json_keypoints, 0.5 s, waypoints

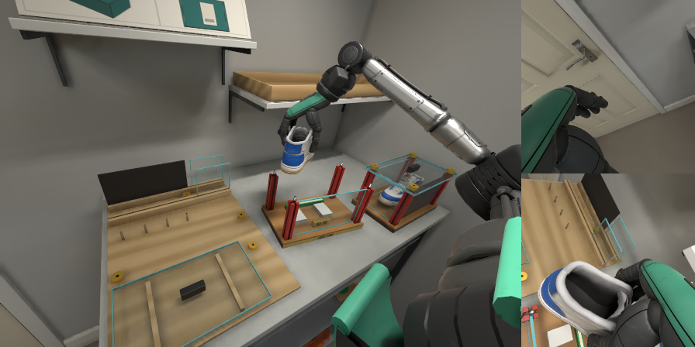R 432 -488 271, -13 -5 -99, 90 42 -14, 45, tips 16 14 124, 21 72 125, 4 75 125, -12 77 121, -28 72 109. L 445 285 371, 0 1 -100, -100 0 0, 96, tips 15 12 123, 21 -106 124, 4 -106 125, -13 -107 122, -28 -104 102. Base. Head -42 26. Camera 128 -61 493, 61 -60 -52, -66 -75 9
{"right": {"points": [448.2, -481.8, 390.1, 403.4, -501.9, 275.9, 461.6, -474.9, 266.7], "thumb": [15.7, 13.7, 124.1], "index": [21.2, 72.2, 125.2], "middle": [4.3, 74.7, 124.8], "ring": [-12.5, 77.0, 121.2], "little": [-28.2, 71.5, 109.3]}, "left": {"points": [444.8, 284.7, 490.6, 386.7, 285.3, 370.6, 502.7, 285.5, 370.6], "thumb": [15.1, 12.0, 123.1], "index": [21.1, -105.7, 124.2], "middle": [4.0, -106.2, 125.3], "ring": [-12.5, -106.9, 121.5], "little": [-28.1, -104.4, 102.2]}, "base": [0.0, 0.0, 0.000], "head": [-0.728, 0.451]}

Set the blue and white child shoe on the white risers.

{"right": {"points": [443.6, -544.7, 319.5, 402.1, -545.7, 204.2, 451.3, -544.1, 197.2], "thumb": [15.4, 26.0, 122.5], "index": [21.0, 63.9, 123.6], "middle": [4.3, 72.8, 124.8], "ring": [-12.4, 75.6, 120.8], "little": [-27.2, 69.5, 109.3]}, "left": {"points": [444.7, 284.8, 490.6, 386.6, 285.4, 370.6, 502.6, 285.6, 370.5]}, "base": [0.0, -0.1, 0.000]}
